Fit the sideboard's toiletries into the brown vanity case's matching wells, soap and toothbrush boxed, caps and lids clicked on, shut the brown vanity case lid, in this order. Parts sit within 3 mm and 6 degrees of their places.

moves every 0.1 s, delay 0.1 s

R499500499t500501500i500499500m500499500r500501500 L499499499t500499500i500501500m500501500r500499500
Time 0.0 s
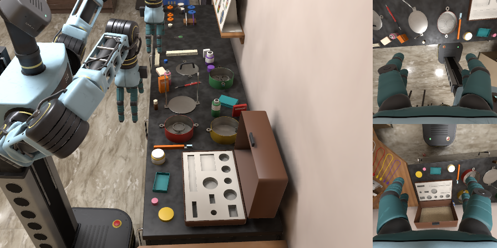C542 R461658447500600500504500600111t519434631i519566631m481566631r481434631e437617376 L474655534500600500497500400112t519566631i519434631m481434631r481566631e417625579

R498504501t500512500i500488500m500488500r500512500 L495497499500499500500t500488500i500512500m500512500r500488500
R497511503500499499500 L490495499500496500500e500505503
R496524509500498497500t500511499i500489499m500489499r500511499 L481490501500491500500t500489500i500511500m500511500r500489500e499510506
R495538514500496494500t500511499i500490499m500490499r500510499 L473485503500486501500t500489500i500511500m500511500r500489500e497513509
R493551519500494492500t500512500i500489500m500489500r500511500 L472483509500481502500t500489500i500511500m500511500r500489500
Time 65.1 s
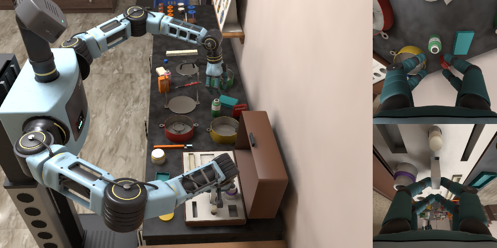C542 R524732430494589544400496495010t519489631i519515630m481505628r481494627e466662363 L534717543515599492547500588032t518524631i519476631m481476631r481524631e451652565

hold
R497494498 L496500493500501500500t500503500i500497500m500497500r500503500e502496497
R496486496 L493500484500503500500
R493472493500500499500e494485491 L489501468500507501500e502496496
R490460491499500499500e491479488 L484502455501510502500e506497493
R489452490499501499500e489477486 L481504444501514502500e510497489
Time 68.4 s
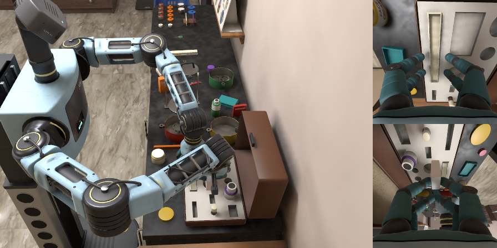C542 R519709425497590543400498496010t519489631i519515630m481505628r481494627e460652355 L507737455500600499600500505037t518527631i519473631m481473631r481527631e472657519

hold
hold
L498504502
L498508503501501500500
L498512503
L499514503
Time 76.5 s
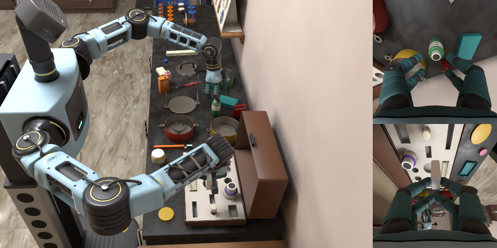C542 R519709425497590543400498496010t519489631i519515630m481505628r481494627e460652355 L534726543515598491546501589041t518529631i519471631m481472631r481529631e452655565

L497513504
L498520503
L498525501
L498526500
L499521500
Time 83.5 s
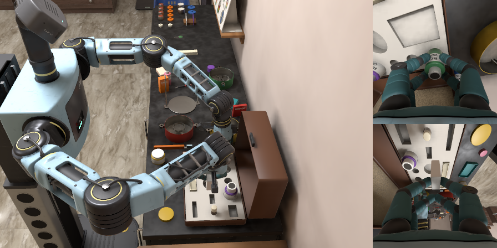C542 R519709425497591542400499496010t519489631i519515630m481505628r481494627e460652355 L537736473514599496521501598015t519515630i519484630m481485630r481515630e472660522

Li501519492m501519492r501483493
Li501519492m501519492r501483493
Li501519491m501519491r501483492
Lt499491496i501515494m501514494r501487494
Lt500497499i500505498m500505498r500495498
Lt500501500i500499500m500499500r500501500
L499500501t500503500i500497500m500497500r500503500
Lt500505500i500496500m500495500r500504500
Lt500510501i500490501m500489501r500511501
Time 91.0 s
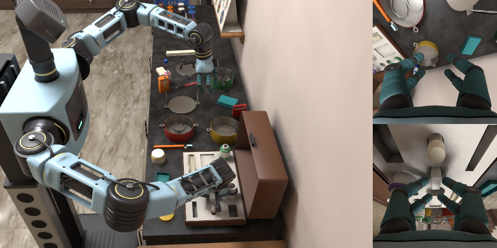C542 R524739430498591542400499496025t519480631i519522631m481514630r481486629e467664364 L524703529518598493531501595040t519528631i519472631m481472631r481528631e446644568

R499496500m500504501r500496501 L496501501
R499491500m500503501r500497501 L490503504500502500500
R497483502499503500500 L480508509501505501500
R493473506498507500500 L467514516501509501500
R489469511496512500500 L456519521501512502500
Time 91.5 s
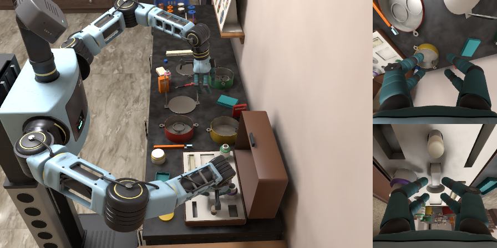C542 R524736431498591541400499498024t519480631i519520631m481519631r481481631e466663363 L520705531517598493535500594040t519528631i519472631m481472631r481528631e443645570

R485470517494516500500 L449522524501515503500
R482476522493520501500e503472508 L448522525502516503500
R481482523492522502500e505473513 L450522524502515503500
R482487522492523503500 L458519520502512503500
R483489521492523503500 L469514514501508503500
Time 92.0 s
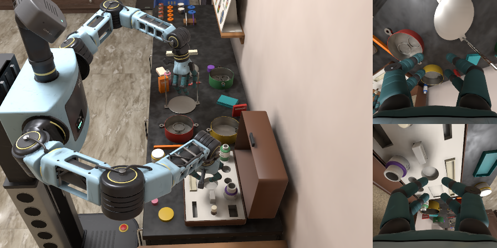C542 R517725438507595532403500524024t519480631i519520631m481520631r481480631e466652364 L499714541513599492553499585040t519528631i519472631m481472631r481528631e427652581

R483491520492523503500 L481508508501505502500
R484492520493523503500
R484493520493523504500
R484493520493522505500e508486529
R483493520494522505500e507486530
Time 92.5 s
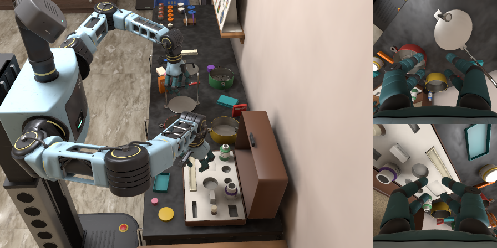C542 R511722447511598517416500555024t519480631i519520631m481520631r481480631e469645372 L493717544511599493558500581040t519528631i519472631m481472631r481528631e419656583

R483493520494522506500e506487531
R482493521494523506500
R481494522494523506500
R480494525495522506500
R479494527496521506500
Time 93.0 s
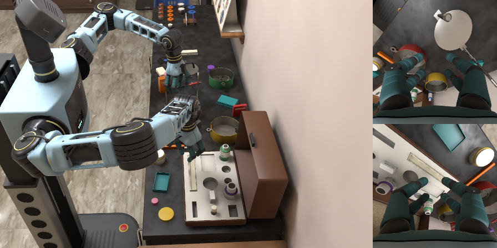C542 R503719456507600505439500579024t519480631i519520631m481520631r481480631e472639385 L493717544511599493558500581040t519528631i519472631m481472631r481528631e419656583

R480494525497518506500
R483496520498514505500
R488497512499508503500
R494498506500504501500
R497499501
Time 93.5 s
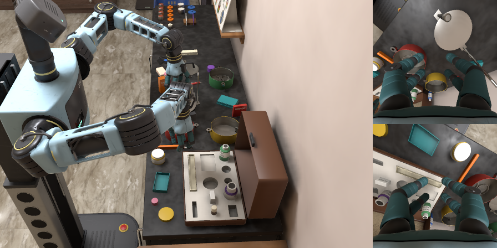C542 R497718465500600500458500591024t519480631i519520631m481520631r481480631e473638396 L493717544511599493558500581040t519528631i519472631m481472631r481528631e420656583

hold
hold
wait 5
B499502496
B496506483
B493513466
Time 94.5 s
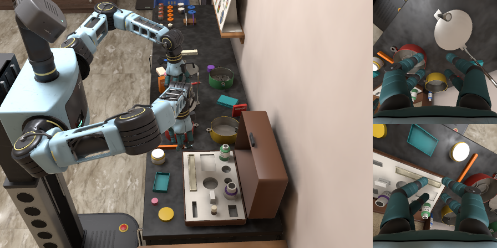C542 R496718465500600500459500591024t519480631i519520631m481520631r481480631e472638396 L493717544511599493558500581040t519528631i519472631m481472631r481528631e420656583

R499499499 B490519449
B488524438
B486526432
B486527431
B487524436
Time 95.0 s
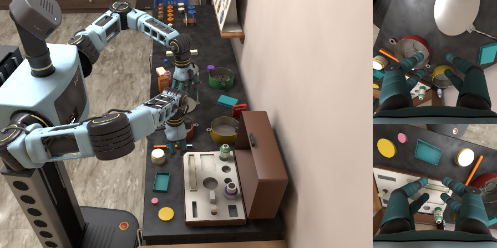C542 R491718455500600500476500597024t519480631i519520631m481520631r481480631e455638392 L502717533509599491572500569040t519528631i519472631m481472631r481528631e437656585

R499500499 B490520447
B493514463
B496508481
B497504489
B494506481
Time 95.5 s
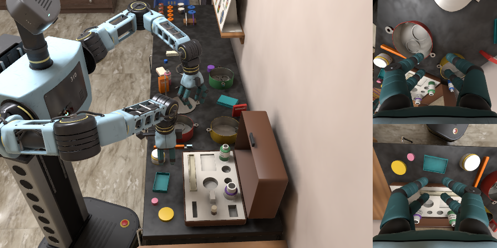C542 R485718448500600500492500600024t519480631i519520631m481520631r481480631e438638391 L508717522507599489583500556040t519528631i519472631m481472631r481528631e453656584

B490511463
B485517446
B482521436
B480523431
B481522432
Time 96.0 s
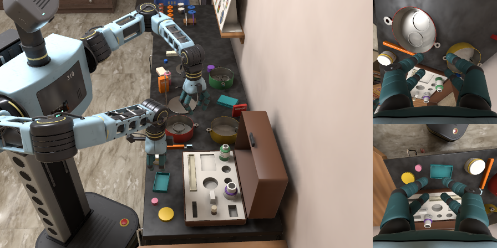C542 R476718441500600500506500600024t519480631i519520631m481520631r481480631e423638391 L510717511506599488590500544040t519528631i519472631m481472631r481528631e464656581

B483520438
B487516450
B491511466
B495505483
B496503488
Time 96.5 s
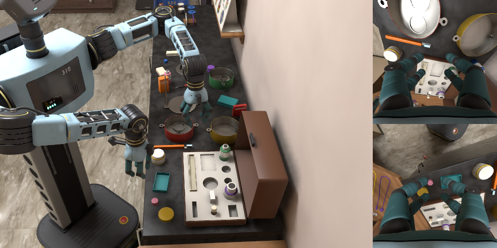C542 R463718434500600500526500597024t519480631i519520631m481520631r481480631e401638396 L510717497503599487597500526040t519528631i519472631m481472631r481528631e479656573

B493505478
B487511459
B482516444
B478519435
B477519431
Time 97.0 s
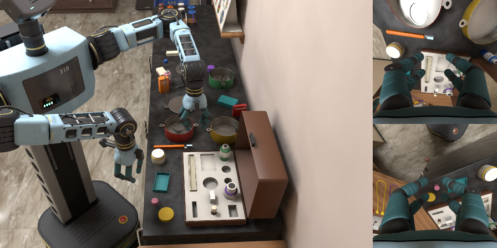C542 R454718430500600500536500593024t519480631i519520631m481520631r481480631e388638400 L508717487502599487599500515040t519528631i519472631m481472631r481528631e485656568

B478518433
B482516442
B486513456
B491508473
hold
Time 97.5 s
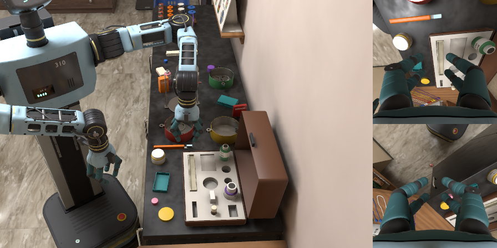C542 R436718429500600500556500583024t519480631i519520631m481520631r481480631e365639412 L501717472499599487600500493040t519528631i519472631m481472631r481528631e496656555

hold
hold
hold
hold
hold
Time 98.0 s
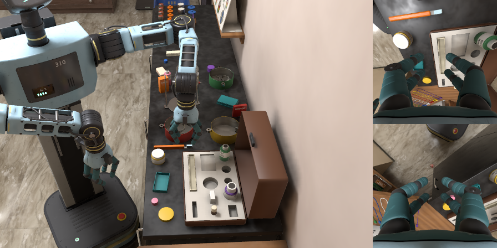C542 R435718428500600500557500582024t519480631i519520631m481520631r481480631e363638414 L501717471499599487600500491040t519528631i519472631m481472631r481528631e497656555

L500492502
L503484502
L511470505499499500500
L519459508
L529453513498498500500
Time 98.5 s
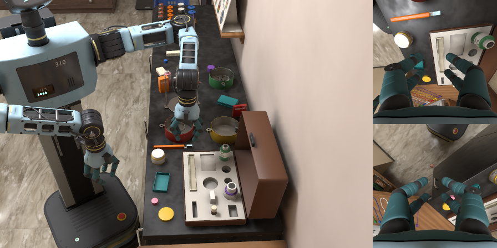C542 R435718428500600500557500582024t519480631i519520631m481520631r481480631e363638414 L502713472499599487600500492040t519528631i519472631m481472631r481528631e497655556

L537453516498498500500
L544458519497497500500
L549462520497497499500
L552468522497497499500
L555474523498497498500
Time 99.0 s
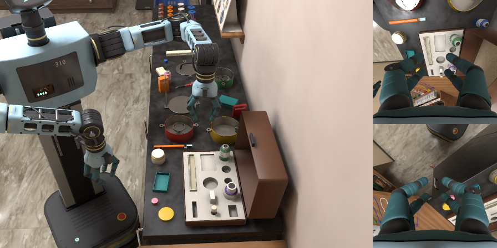C542 R435718429500600500557500582024t519480631i519520631m481520631r481480631e363638414 L518695478499598483600500495040t519528631i519472631m481472631r481528631e495655560

L557481524497497498500
L558488524497497498500
L558499523497497498500
L556511521498496498500e504493486
L550527518498496499500
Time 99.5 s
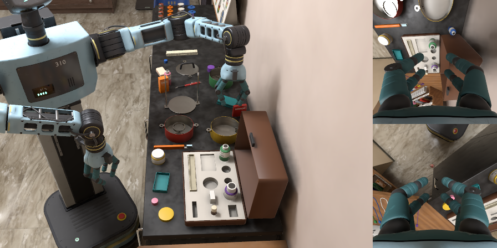C542 R435718429500600500557500582024t519480631i519520631m481520631r481480631e363638414 L542687488500598478600499499040t519528631i519472631m481472631r481528631e496654558

L541538515498496499500
L528547511498497500500
L517551506498497500500
L508548503
L503543501
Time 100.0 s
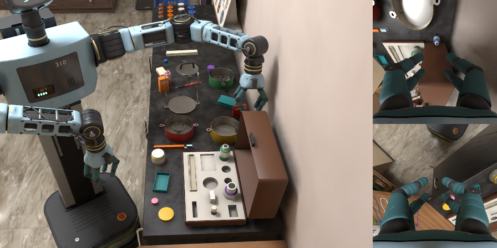C542 R435718429500600500557500582024t519480631i519520631m481520631r481480631e363638414 L559703494500597475600501503040t519528631i519472631m481472631r481528631e497654554

L500537501
L498534501
L498531501
L498529501
L498522500
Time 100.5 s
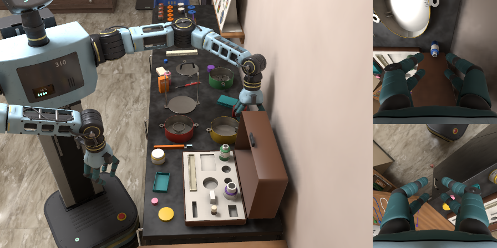C542 R435718429500600500557500582024t519480631i519520631m481520631r481480631e363638414 L560719494501597475600500504040t519528631i519472631m481472631r481528631e497658553

L498514500
L498506500
L498502500
hold
hold
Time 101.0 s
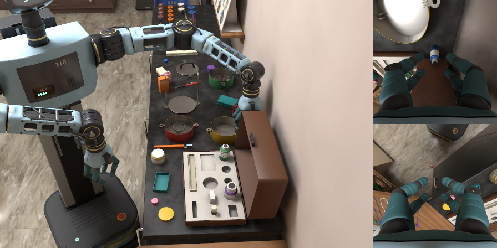C542 R435718429500600500557500582024t519480631i519520631m481520631r481480631e363638414 L560726494501597475600500504040t519528631i519472631m481472631r481528631e498659552

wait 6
L498498500
hold
hold
L498503499
L498509497499500500500
L499518496
L499525496
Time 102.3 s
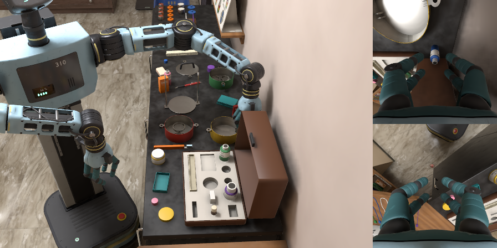C542 R435718429500600500557500582024t519480631i519520631m481520631r481480631e363638414 L560727493501597474600500504040t519528631i519472631m481472631r481528631e498659552

L499528498500500499500
L498527499
L498520500
L498513501
hold
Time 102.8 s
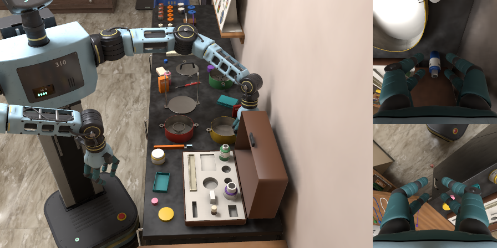C542 R435718429500600500557500582024t519480631i519520631m481520631r481480631e363638414 L560738492501597474600500504040t519528631i519472631m481472631r481528631e499662548

hold
hold
hold
Lt500488500i500512500m500512500r500488500
hold
Lt500492500i500509500m500508500r500491500
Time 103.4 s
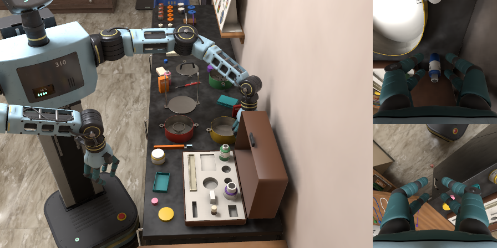C542 R435718429500600500557500582024t519480631i519520631m481520631r481480631e363638414 L560740492501597474600500504035t519526631i519474631m481474631r481526631e499663548

Lt500496498i500507498m500507498r500493498
Lt500492496i500513494m500515494r500486494
Lt500487494i500520490m500523490r500477490
Li500518492m500523490r500477490
Li500510495m500523490
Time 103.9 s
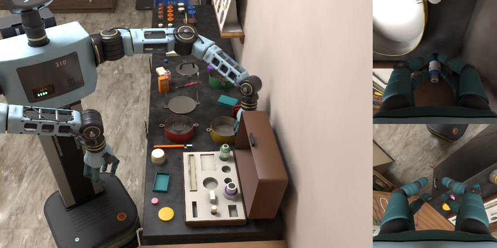C542 R435718429500600500557500582024t519480631i519520631m481520631r481480631e363638414 L560740492501597474600500504001t519510627i519493626m481482631r481518631e499663548

L498494500t500498500i500503499m500519492r500481492
L498487501t500505502i500494503m500509497r500491497
L498476501t500509503i500488505m500503499r500497499
L498467502t500507503r500497499
L498460502t500499500i500501500m500512496r500488496e497489507
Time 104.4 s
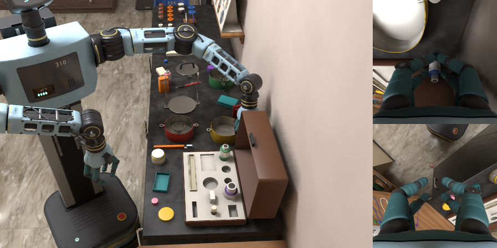C542 R435718429500600500557500582024t519480631i519520631m481520631r481480631e363638414 L560737492502597474600500504005t519512629i519492627m481481631r481519631e498662549

L498456503t500490496i500514493m500521491r500479491e498488506
L497452505501502500500t500488495i500517492m500524490r500477490
L495449506503504500500i500512494m500523490
L490444507505506500500t500498499i500503498m500519492r500481492
L484439507506508499500t500505502i500493503m500509497r500491497
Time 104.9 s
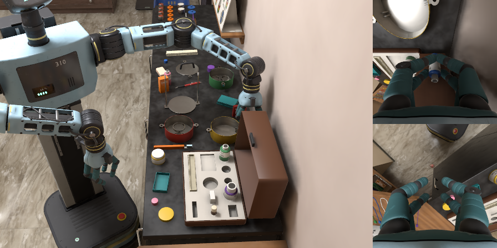C542 R435718429500600500557500582024t519480631i519520631m481520631r481480631e363638414 L560718494501597475600499503000t519508627i519496625m481482630r481518630e497657554

L477436504505508497500t500509503i500488504m500503499r500497499
L470436500504509496500i500489504
L464441494502509495500t500499500i500501500m500512496r500488496
L459448487501510496500t500490496i500514494m500521492r500479492
L457466478498508499500t499488495i500517492m500523490r500477490
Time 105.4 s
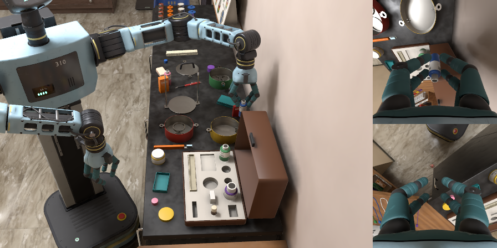C542 R435718429500600500557500582024t519480631i519520631m481520631r481480631e363638414 L550693495503598480599495491012t519515630i519487629m481481631r481519631e495654559

L457487470496505502500i500512494m500523490
L462513465495498505500t500498499i500503498m500519492r500481492
L467532463495491507500t500505502i500493503m500509497r500491497
L473542461497485507500t500509503i500488504m500503499r500497499
L478543458498481505500t500508503i500489504e505495482
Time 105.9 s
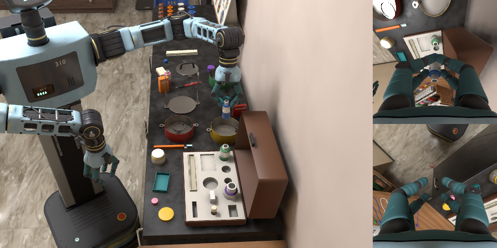C542 R435718428500600500557500582024t519480631i519520631m481520631r481480631e363638414 L535689483501597476599496489000t519509627i519495626m481482631r481518630e495655559

L484539452500481502500t500499500i500501500m500512496r500488496e508491470
L492535447500484500500t500490496i500514494m500521491r500479491e509488458
L504533446t500488495i500517492m500524490r500477490
L515533448499499500500i500512494m500523490
L522534458498505500500t500498500i500503499m500519493r500481493
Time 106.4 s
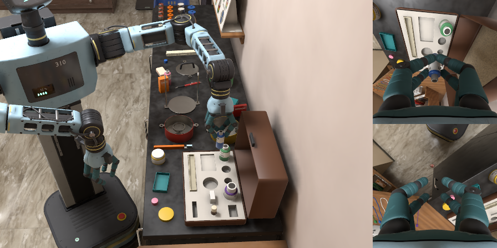C542 R435718428500600500557500582024t519480631i519520631m481520631r481480631e363638414 L530705462503597477599499512000t518508627i519496625m481482630r481518630e498651546

L522535469497508500500t500505502i500493503m500509497r500491497
L516535482t500509503i500488504m500503499r500497499
L508534491i500489504
L502534497499501499500t500499500i500501500m500512496r500488496
L499532500t500490496i500514494m500521492r500479492
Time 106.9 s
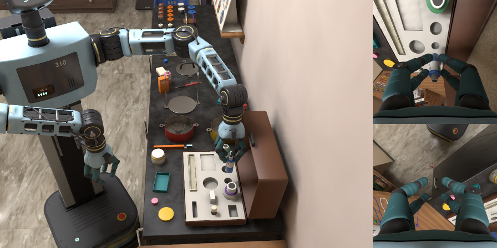C542 R435718429500600500557500582024t519480631i519520631m481520631r481480631e363638414 L538720450501597475600501505012t518515630i519487629m481481631r481519631e500654530

L498525500t500488495i500517492m500523490r500477490
L498516500m500523490
L498508500t500498499i500503498m500519492r500481492
L498503501t500505502i500493503m500509497r500491497
Lt500509503i500488504m500503499r500497499
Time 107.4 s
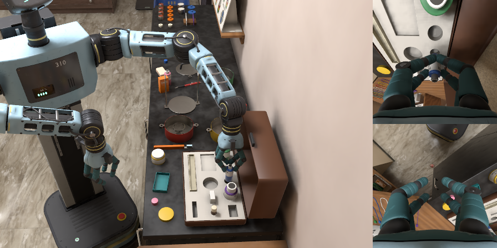C542 R435718428500600500557500582024t519480631i519520631m481520631r481480631e363638414 L538730449501597474600500505000t518508627i519496625m481482630r481518630e500658528

L499499501t500508503i500489504
Lt500499500i500501500m500512496r500488496
Lt500490496i500514494m500521491r500479491
Lt500488495i500517492m500524490r500477490
Li500512494m500523490
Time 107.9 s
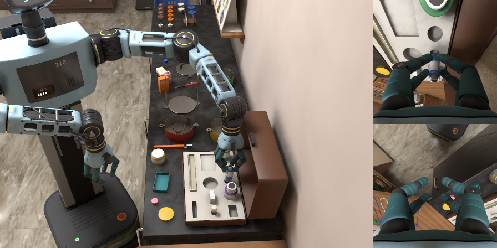C542 R435718429500600500557500582024t519480631i519520631m481520631r481480631e363638414 L538730449501597474600500505004t518512628i519491627m481482630r481518630e500658528

Lt500498500i500503499m500519493r500481493
Lt500505502i500493503m500509497r500491497
Lt500509503i500488504m500503499r500497499
Li500489504
Lt500499500i500501500m500512496r500488496
Lt500490496i500514494m500521491r500479491
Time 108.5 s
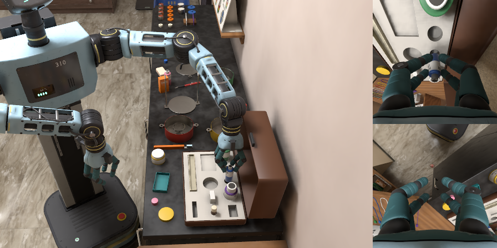C542 R435718429500600500557500582024t519480631i519520631m481520631r481480631e363638414 L538730449501597474600500505012t518515629i519487629m481481631r481519631e500658528

Lt500488495i500518492m500523490r500477490
Lt500492497i500512494m500523490
Lt500497499i500505497m500521491r500480491
L498500501t500504502i500495502m500511497r500489497
L498501502t500509503i500487504m500503499r500497499
L498502503i500489504
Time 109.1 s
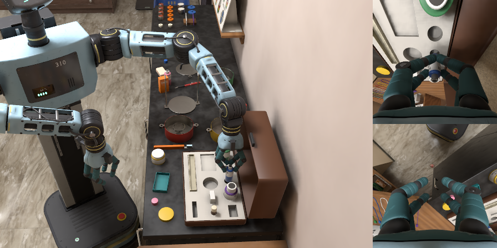C542 R435718429500600500557500582024t519480631i519520631m481520631r481480631e363638414 L538730449501597474600500505000t518509627i519495626m481482630r481518630e500658528

Lt500502500i500497501m500509497r500491497
L498503501t500492497i500511496m500519493r500482493
L498505500t500487495i500518492m500524490r500477490
L498510500t500490496i500514493m500523490
L499514500t500496499i500507497m500521491r500478491
